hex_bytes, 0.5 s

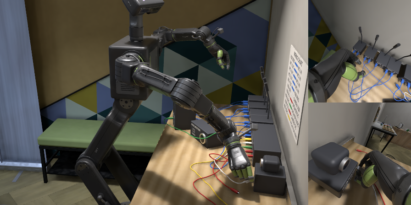R 364 749 1157, 38 90 -19, -11 -16 -98, 4, tips 19 33 107, 18 60 109, 7 45 62, -10 44 55, -22 42 50. L 390 503 1908, 18 83 -52, -75 -23 -62, 13, tips 15 -27 124, 15 -67 125, 7 -43 74, -10 -40 66, -21 -39 60. Base. Camera 794, 0 35 94, 100 0 0

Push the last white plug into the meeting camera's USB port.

82B80B811800800800FFF7EC7758697E685F8698008048068048017FA7FA8007F2800800800800800800DD3800800800800800800800800800800800800800800800800800800
